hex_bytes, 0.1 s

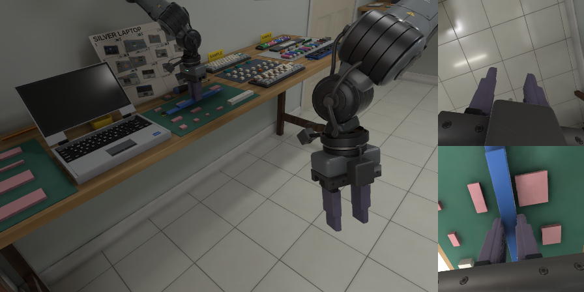R -121 410 976, 0 100 0, -70 0 71, 19. L 189 377 323, 8 95 -30, -96 0 -27, 41. Base. Camera 446, -5 55 83, 100 8 0

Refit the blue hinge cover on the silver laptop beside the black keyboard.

8C984278C800800800E53800800800800800800904800800800
